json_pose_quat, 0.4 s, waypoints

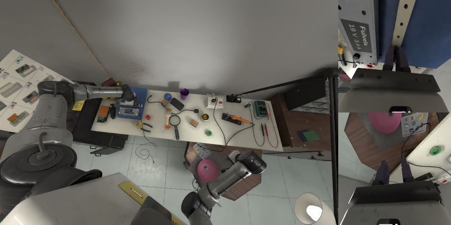R 384 -277 169, 0 0 -100, 34 94 0, 30. L 398 477 67, 0 0 -100, 90 44 0, 10. Base. Head 32 68. Camera 208 30 867, 32 20 -93, 53 -85 0
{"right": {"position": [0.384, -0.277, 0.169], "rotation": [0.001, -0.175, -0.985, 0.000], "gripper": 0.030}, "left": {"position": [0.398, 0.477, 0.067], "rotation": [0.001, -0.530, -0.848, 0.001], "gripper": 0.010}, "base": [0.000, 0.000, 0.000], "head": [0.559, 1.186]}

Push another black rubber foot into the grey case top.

{"left": {"position": [0.397, 0.476, 0.085], "rotation": [0.002, -0.530, -0.848, 0.000], "gripper": 0.000}, "head": [0.556, 1.185]}
